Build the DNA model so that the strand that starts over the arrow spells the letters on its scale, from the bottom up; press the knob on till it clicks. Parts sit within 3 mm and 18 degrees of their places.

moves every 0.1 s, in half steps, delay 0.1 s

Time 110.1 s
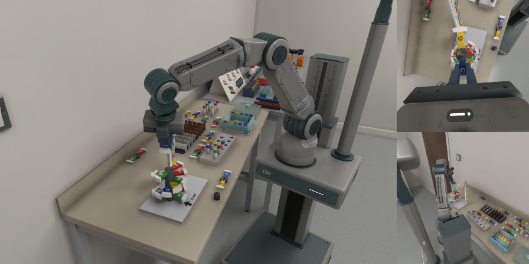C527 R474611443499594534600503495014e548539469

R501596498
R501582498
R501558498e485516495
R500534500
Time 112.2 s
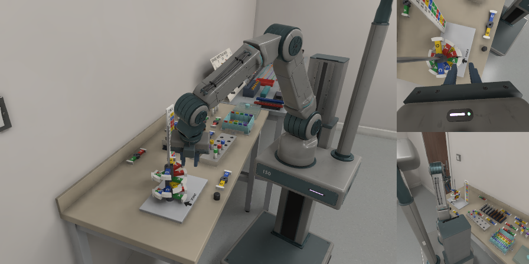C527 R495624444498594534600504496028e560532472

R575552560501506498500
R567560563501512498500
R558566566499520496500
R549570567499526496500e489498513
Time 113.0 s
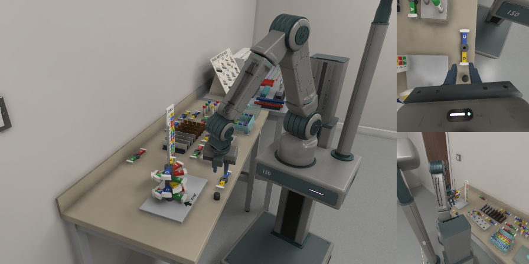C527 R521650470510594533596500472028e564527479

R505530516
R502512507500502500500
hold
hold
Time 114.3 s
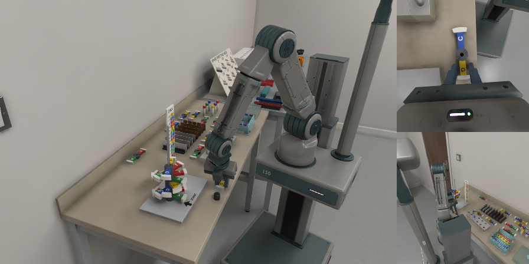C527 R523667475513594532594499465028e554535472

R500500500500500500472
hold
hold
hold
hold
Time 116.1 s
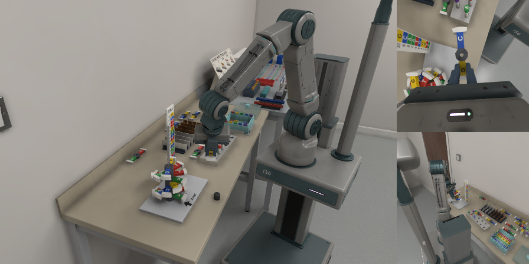C527 R509627465500594534600499502014e570524485

R450408466502464501500
R447410463500464500500
R443414462500464500500
R440416458500464500500
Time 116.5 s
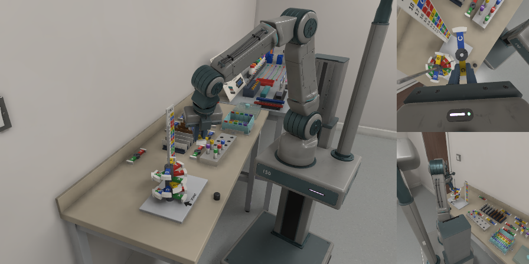C527 R498607458491594533596499528014e572523485

R439420456500466500500
R436430453500470500500
R436444453500476500500
R451472464500484500500
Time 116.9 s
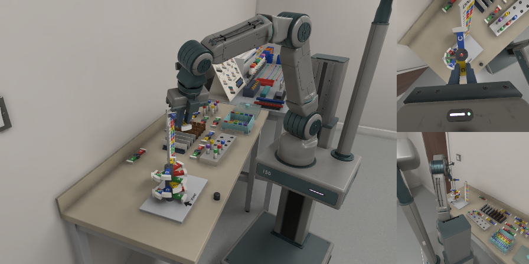C527 R484591449484594530587499550014e567526482

R468498476
hold
R495504496
hold
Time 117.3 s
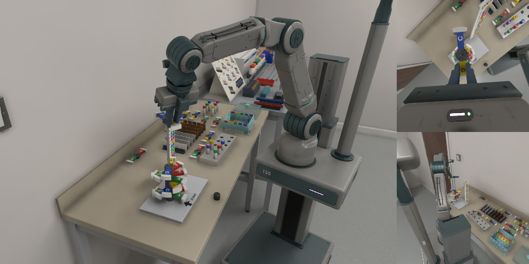C527 R478590444483594529584499554014e560529478

hold
R500508500
R500516500
R500520500502500501500
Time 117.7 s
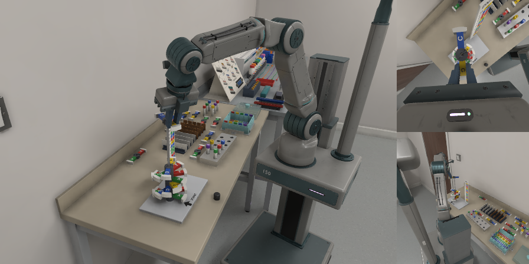C527 R478591444483594529584499554014e560529477

R500520500
R500532500
R501550498
R500574500e489506501
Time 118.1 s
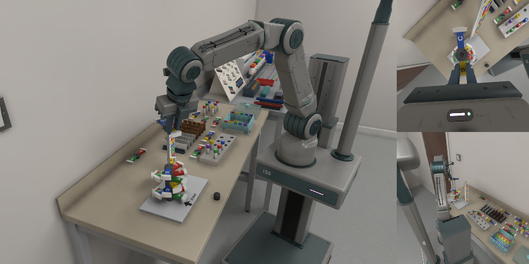C527 R478597444483594530584499554014e560530477

R500590500
R500598500
R501596498
R500586500
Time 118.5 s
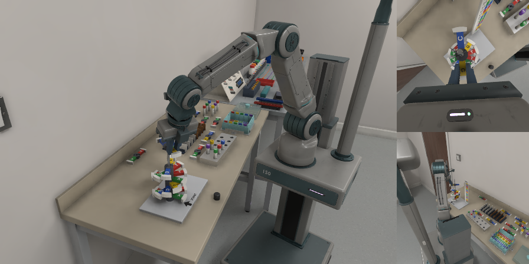C527 R479616444483594530584498554014e557532475

R500572500
R500548500
R500526500
R500510500
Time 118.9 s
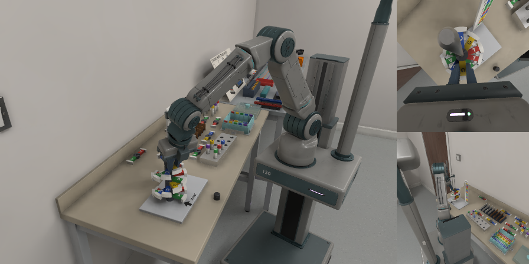C527 R479629444483594530584499554014e553535472

hold
hold
R500502500500500500514
hold
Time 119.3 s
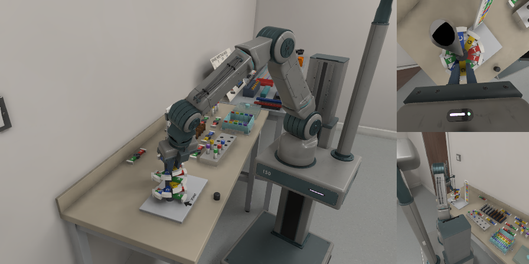C527 R479630444482594530584499554015e553535472

hold
hold
R503490497
R504476493
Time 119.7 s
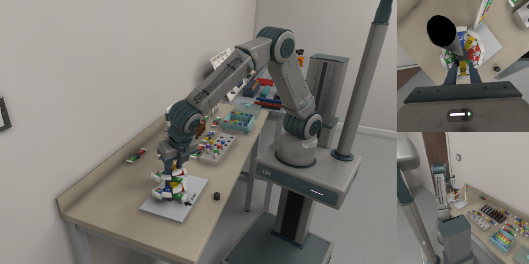C527 R479630444482594530584499554028e553535472

R512466496
R522464510
R536468536500502500500
R550476564500506500500
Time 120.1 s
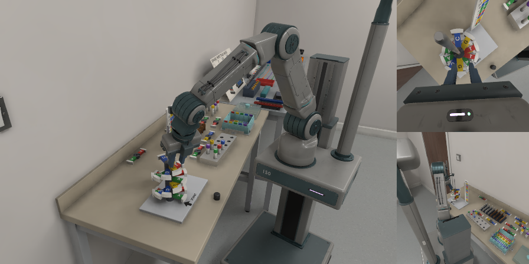C527 R482623445482594530584499554028e556533474

R556484585500510500500
R557490593500514500500
R553494599500516500500
R548498599501516498500
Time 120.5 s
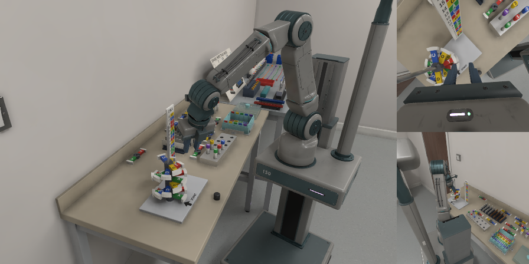C527 R494620463484594531588499547028e568525484

R543502602501516498500
R541504603500516500500
R538506604500518500500
R534508605500518500500
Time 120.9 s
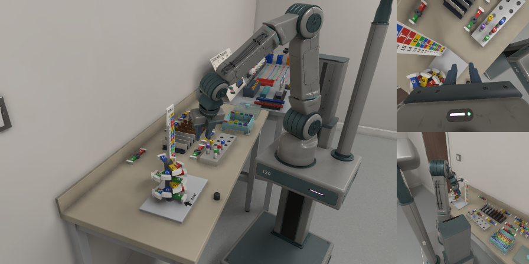C527 R503621484488594532593499537028e578520493

R529512605501518498500
R527514607501518498500
R525514606500518500500
R521516606500518500500
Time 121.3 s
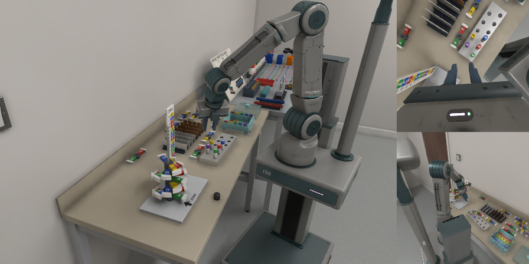C527 R510624506493594533597499524028e585519500

R519518606500520500500
R514522606502520501500
R510522607502518501500
R506524606500518500500
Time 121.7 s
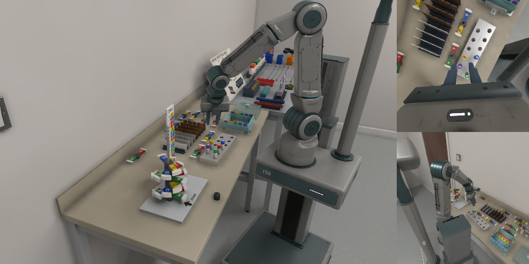C527 R514628529497594534599499510028e585518503

R504526605500518500500
R502528606502518501500
R498528605502518501500e441514518
R496530604500518500500
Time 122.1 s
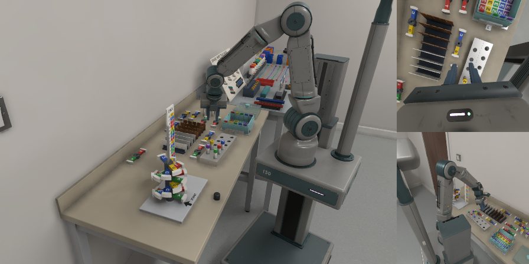C527 R515633551502594534600499497028e576520505

R491532605500518500500
R488534604502518501500
R485534600502518501500
R483536600500516500500
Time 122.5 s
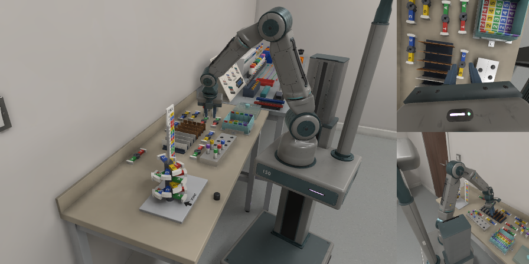C527 R513640573506594533599499483028e561525511

R481540599500514500500
R477542598500514500500
R474544595502514501500
R471546590501512503500
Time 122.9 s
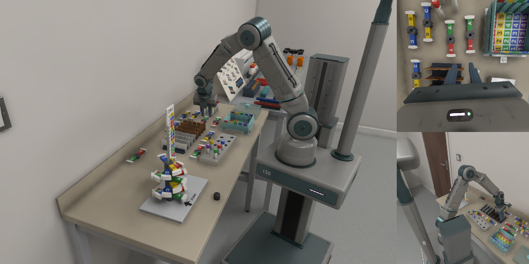C527 R509649594511594532596499472028e546535522

R473542571499508502500
R482534547500504500500
R490520524
R495508509
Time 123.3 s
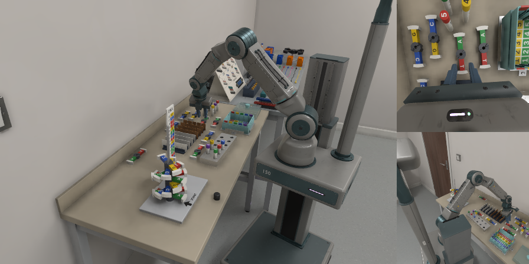C527 R504657607512594531594499467028e537545533

R499502502
hold
hold
hold
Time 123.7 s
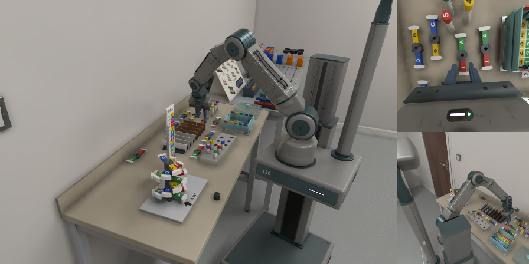C527 R504658608512594531594499467028e536547534

R500510500
R500524500
R500538500e489516513
R500544500
R502536501
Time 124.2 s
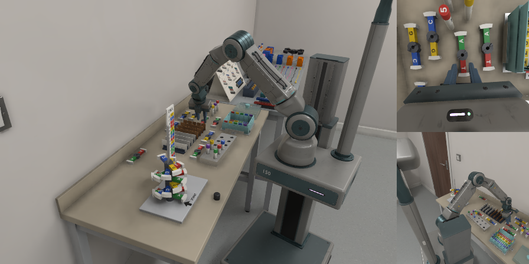C527 R504662608512594531594499467028e535549535

R500522500
hold
hold
R501500498500500500472
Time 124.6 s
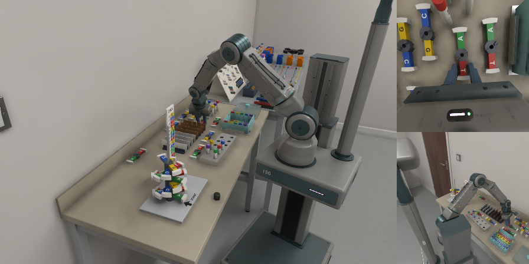C527 R504668608512594531594499467028e532552537

R501500498
hold
hold
R500496500
R498486493
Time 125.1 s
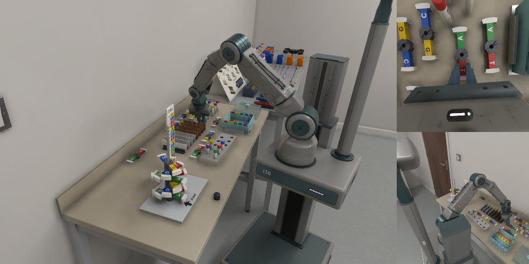C527 R504668608512594531594499467014e532551537

R496470486
R498450476
R497432467
R500418458
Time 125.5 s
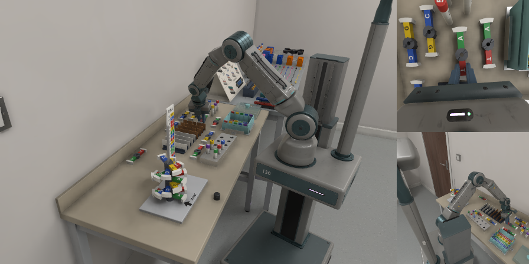C527 R503662605512594531594499467014e535548534

R500410449500500500500
R502408444
R505408442
R504410440e563454458
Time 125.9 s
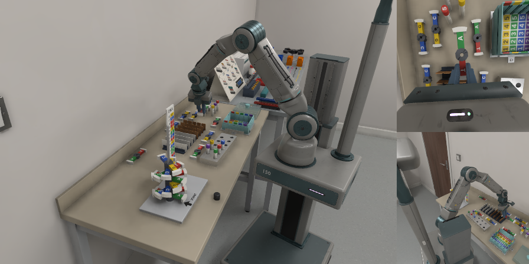C527 R503644595511594532595500467014e544537523

R504412438
R506414434
R504414432
R503418429500498500500
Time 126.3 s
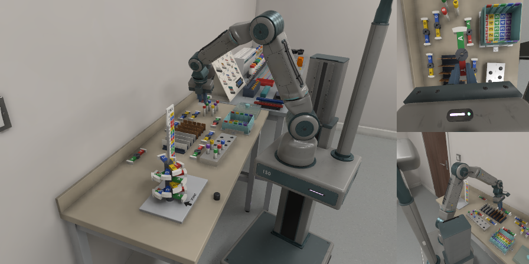C527 R504625582511594532595500467014e557527514

R501420429500496500500
R502422427501488498500
R498422425501478498500
R498426421498470499500
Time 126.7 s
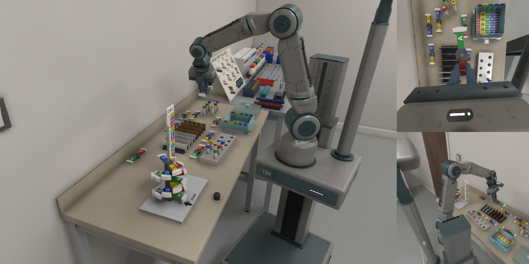C527 R504608567510594533596500472014e571522508

R498428421498468499500
R496432418500468500500
R493434415500466500500
R493438411500464500500
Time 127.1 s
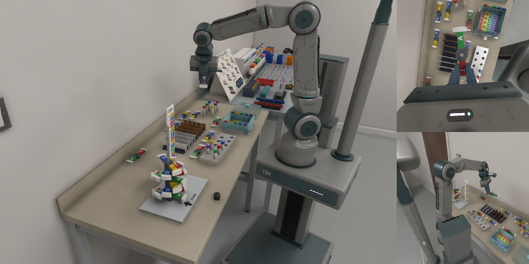C527 R504592550503594534600499494014e585519506

R491442408500464500500
R490446406500464500500
R489452403498462499500
R488458401498462499500
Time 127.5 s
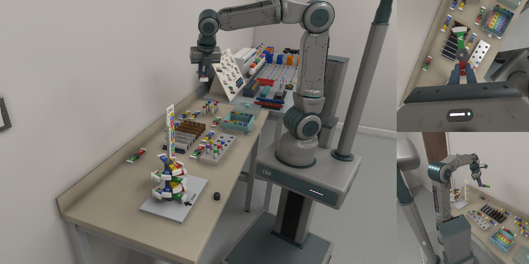C527 R502580531493594534598500521014e593518506

R486462398500462500500
R483470395500462500500
R481478394500462500500
R479486394500462500500
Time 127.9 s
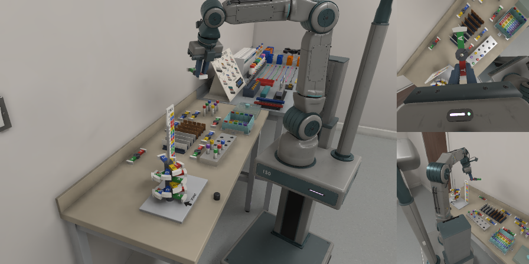C527 R499571509484594530588499547014e594518505

R478494391500462500500
R476504390498462499500
R474512392498462499500
R472522395500464500500
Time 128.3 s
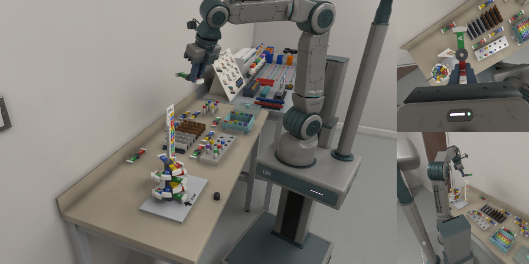C527 R494570486477594525572499570014e590518501

R472530397500466500500
R471540401500468500500
R469546407497468501500
R470556414497470501500
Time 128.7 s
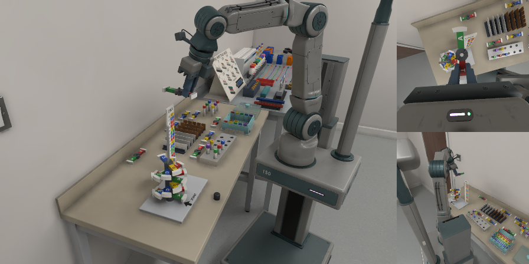C527 R488576465472594519552499585014e582520495

R475560426500476500500
R480552449500486500500
R487536470
R495518490499498502500
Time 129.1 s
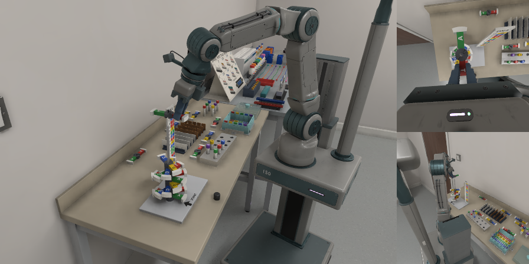C527 R482588449469594513537499593014e574522489

hold
hold
hold
hold
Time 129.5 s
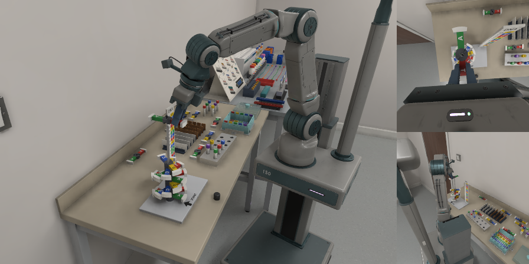C527 R481590448469594513536499593014e573523488

R500508500
R500518500
R500524500
R502526501
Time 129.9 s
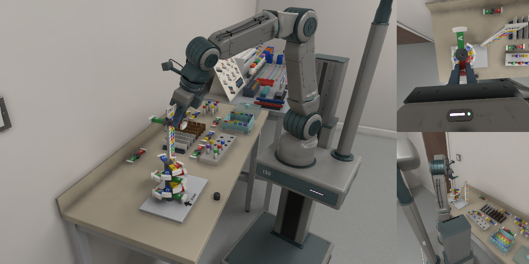C527 R481592448469594513536499593014e572523488

R500544500
R500568500501500498500e482504496
R500590500e475508492
R500602500e473512486
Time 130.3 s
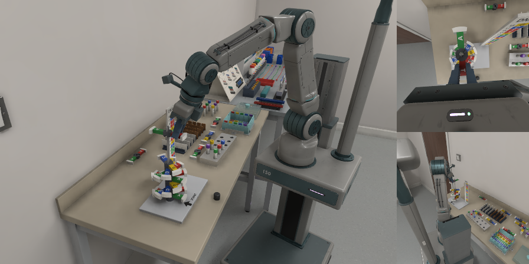C527 R481604448469594513536499593014e571523487

R503600499
R501588498
R500562500
R502536501
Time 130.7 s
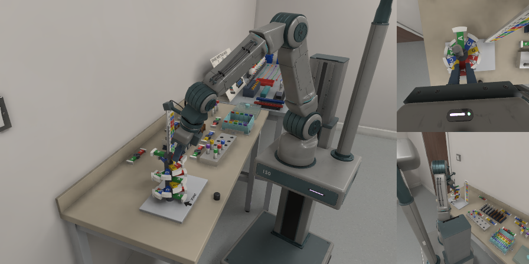C527 R482624448469594513536499593014e565526483

R502514501
hold
hold
R501500498500500500514
hold
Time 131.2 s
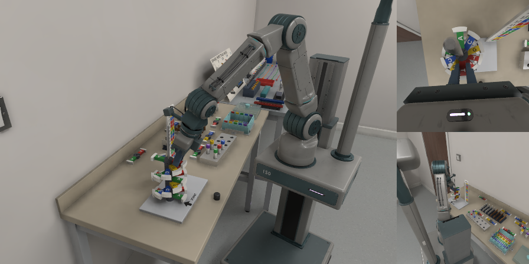C527 R482626448469594513536499593014e563527482

hold
hold
R502492501
R507478498
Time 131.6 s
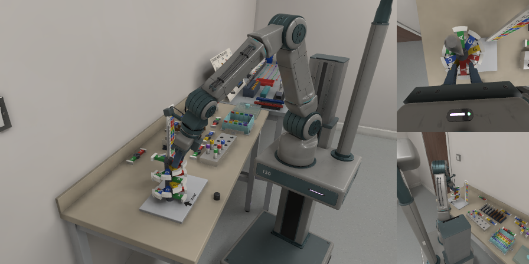C527 R482627448469594513536499593028e563527482

R511466504
R511462518500500500497
R508468549500494500497
R506476580503484499500
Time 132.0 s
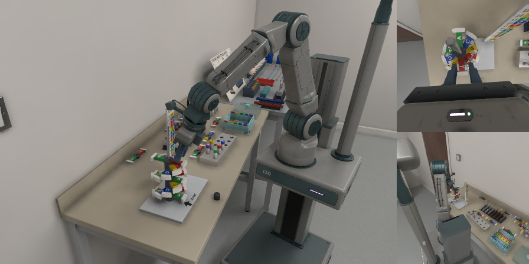C527 R484621449469594513536499593026e567525485

R505486603504476499500
R505496608505470498500
R509502609505468498500
R511506610507466498500
